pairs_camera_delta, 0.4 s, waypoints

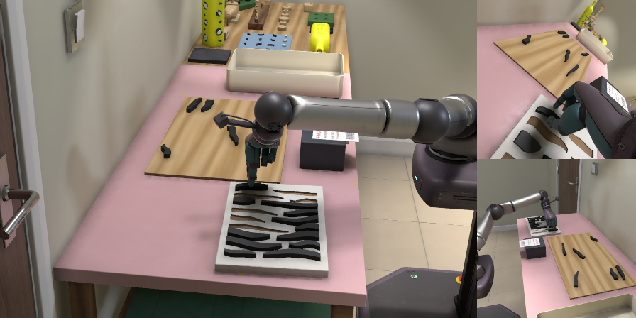R 28 41 1622, -9 90 42, -6 -43 90, 9, tips 16 29 124, 15 64 126, 6 43 73, -10 40 65, -22 39 59. Base. Camera 774, 2 -91 -42

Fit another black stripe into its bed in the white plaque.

position x=-1 y=+1 z=-1 rotation rx=+1.7 ry=-29.8 rz=-18.4 grip=-1 thumb thumb_x=-1 thumb_y=+0 thumb_z=+0 index index_x=+0 index_y=-1 index_z=+0 middle middle_x=+0 middle_y=+0 middle_z=+1 ring ring_x=+0 ring_y=+0 ring_z=+1 little little_x=+0 little_y=+0 little_z=+0
